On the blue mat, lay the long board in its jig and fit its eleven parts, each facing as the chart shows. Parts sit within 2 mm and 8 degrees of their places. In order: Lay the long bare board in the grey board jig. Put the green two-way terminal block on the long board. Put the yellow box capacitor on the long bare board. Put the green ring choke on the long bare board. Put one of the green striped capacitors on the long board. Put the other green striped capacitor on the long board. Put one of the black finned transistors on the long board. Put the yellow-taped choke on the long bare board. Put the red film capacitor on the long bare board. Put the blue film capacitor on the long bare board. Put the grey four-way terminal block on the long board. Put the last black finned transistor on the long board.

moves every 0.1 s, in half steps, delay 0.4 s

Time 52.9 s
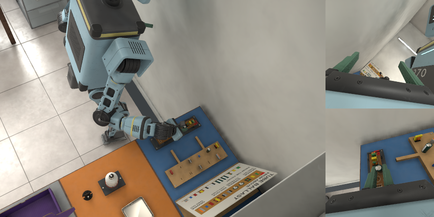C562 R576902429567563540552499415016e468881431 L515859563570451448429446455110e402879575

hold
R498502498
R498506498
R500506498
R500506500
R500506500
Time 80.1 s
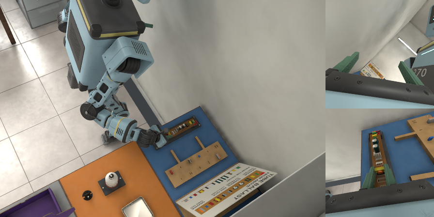C562 R556908419566563540553499415023e453876436 L515859563570451448429446456110e402879575

hold
R500498500
R500482500
R500466494500500500505
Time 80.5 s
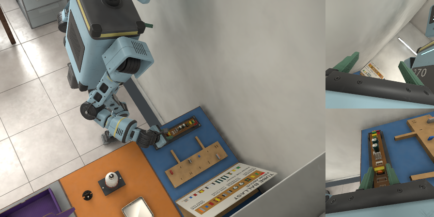C562 R556909419567563540553498415033e453876437 L515859563570451448429446456110e402879575

R502452472
R503450448
R505470424500500502500
R506498407e531488446
R508512399e537492452
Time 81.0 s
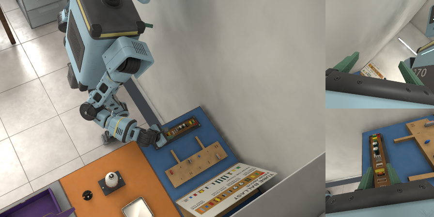C562 R556904418567563540553498415038e452876435 L515859563570451448429446456110e402879575

R508514399
R508514399
R506514401498502502500
R506514403
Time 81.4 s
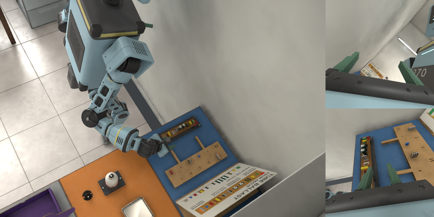C562 R557899401566564540553499415038e456872424 L515859563570451448429445456110e402879575

R504516412
R504522440
R502528470
R501520490
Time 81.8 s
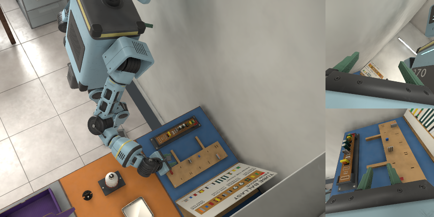C562 R558902379566564540552499415038e465869412 L515859563570451448429446455110e402879575

R500506498498500500500
hold
hold
R500510500e508506501
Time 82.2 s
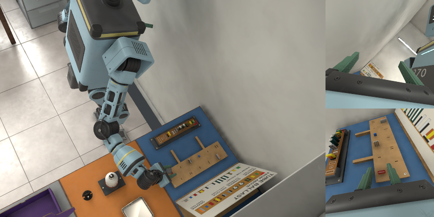C562 R559907368566564540552499415038e473865405 L515859563570451448429446455110e402879575

R500518500e510508503
R500522500e510508503
R500522500500500502494
R500514500
